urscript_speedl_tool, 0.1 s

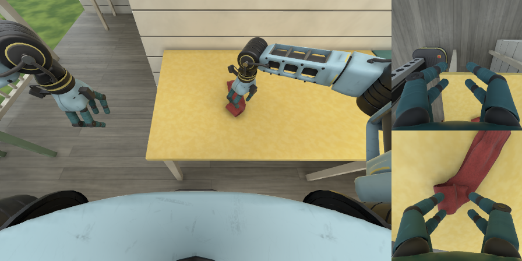R 192 478 405, 12 99 8, 83 -14 54, 42, tips 19 -30 131, 19 29 131, -19 29 131, -19 -29 131. L -307 372 244, 0 100 0, 0 0 100, 32, tips 18 25 131, 19 -24 131, -19 -24 131, -19 24 131. Base. Head 0 62. Camera 1342, 0 88 47, 100 0 0

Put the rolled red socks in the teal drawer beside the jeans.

speedl(in_tool([0.000, 0.000, 0.000, 0.00, 0.00, 0.00]), a=5) # right
rq_move(160) # right
set_thumb([0.000, 0.000, 0.000]) # right
set_index([0.000, 0.000, 0.000]) # right
set_middle([0.000, 0.000, 0.000]) # right
set_ring([0.000, 0.000, 0.000]) # right
speedl(in_tool([0.000, 0.000, 0.000, 0.00, 0.00, 0.00]), a=5) # left
rq_move(180) # left
set_thumb([0.000, 0.000, 0.000]) # left
set_index([0.000, 0.000, 0.000]) # left
set_middle([0.000, 0.000, 0.000]) # left
set_ring([0.000, 0.000, 0.000]) # left
set_base([0.000, 0.000, 0.00])
set_head([0.00, 0.00])
